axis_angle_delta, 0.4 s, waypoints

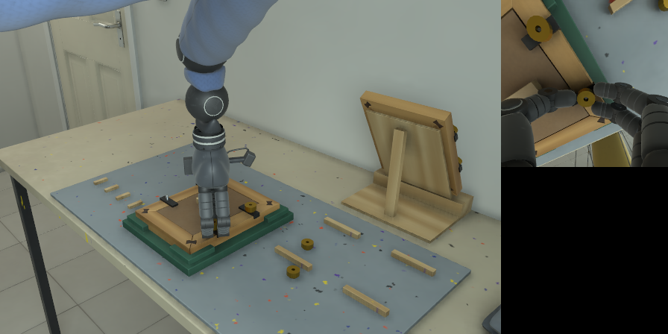R 679 -239 61, 0 0 -100, -57 -82 0, 22, tips 0 -23 159, 15 21 160, -15 21 160. Base. Camera 154 -921 614, 61 66 -44, 73 -68 -1

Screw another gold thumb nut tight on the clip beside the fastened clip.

position: -0.1 0.0 0.1; rotation: 0.00 0.00 1.00 45.9; gripper: 2.2; thumb: 0.0 0.0 0.0; index: 0.0 0.0 0.0; middle: 0.0 0.0 0.0
base: 0.0 0.0 0.0
